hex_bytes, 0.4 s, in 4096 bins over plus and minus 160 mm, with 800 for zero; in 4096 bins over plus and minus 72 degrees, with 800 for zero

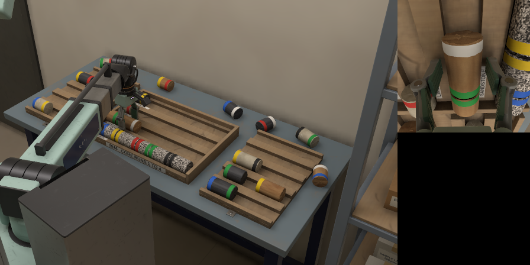R -242 1063 1492, 0 100 0, -56 0 -83, 60. Base. Camera 1082, 1 60 80, 100 -1 0

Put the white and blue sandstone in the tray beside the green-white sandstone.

8E47CF5A880080083A60C800800800
